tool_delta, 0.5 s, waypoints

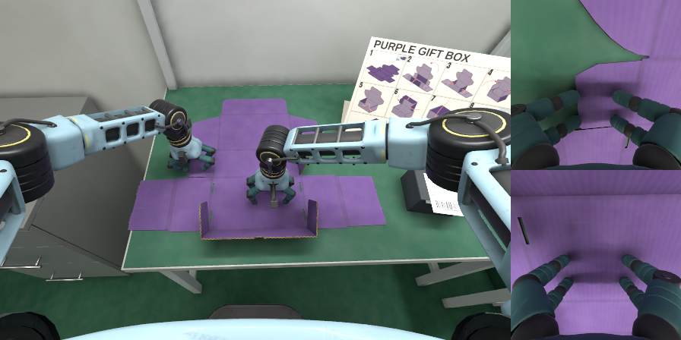R 41 627 322, 0 100 0, -100 0 -2, 70, tips 19 -43 129, 19 43 129, -19 43 129, -19 -42 129. L -180 644 429, 12 99 1, 99 -12 2, 37, tips 19 27 112, 19 -27 111, -19 -26 111, -19 27 111. Base. Head 0 57. Camera 642, 0 84 54, 100 0 0

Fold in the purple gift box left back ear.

R500500508500500500503t500501500i500504500m500499500r500498500 L500518473480499500501t500501500i500500501m500500501r500500500 B500500500
